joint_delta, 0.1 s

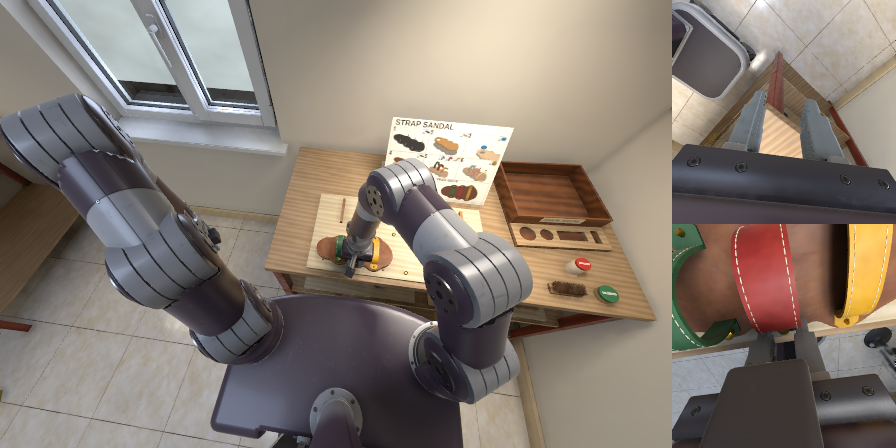R joints -33 31 52 86 2 11 31, 335 -11 49, -1 0 -100, 1 -100 0, 24. L joints 48 21 24 123 0 11 -105, 253 402 165, 1 1 -100, 84 54 1, 38. Torso joints 790. Base. Camera 9 11 850, 50 7 -86, 14 -99 0

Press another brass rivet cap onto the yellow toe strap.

R504459486558500497495500 L500485509496500509500500 T496 B500500500
